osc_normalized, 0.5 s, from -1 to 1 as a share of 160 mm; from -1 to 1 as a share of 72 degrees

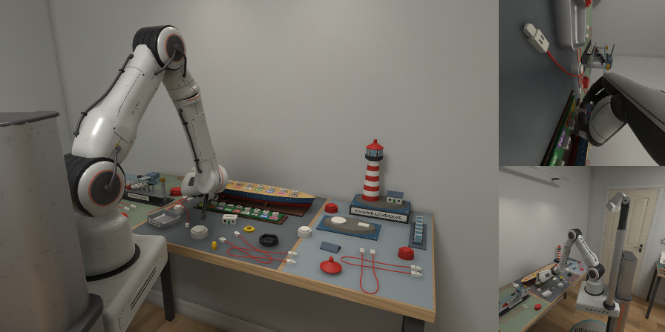R 651 -101 31, 78 -22 -59, 33 94 8, 0, tips 22 52 153, 26 82 157, 9 64 89, -15 61 79, -32 59 72. Base. Camera -574 -410 534, 95 11 -29, 11 -99 -2

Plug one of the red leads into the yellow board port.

[-0.003, 0.002, 0.097, 0.035, 0.067, 0.000, 0.93, 0.007, -0.018, 0.003, -0.001, 0.025, -0.001, 0.000, -0.006, 0.034, 0.001, -0.010, 0.025, -0.001, -0.009, 0.021, 0.000, 0.000, 0.000]
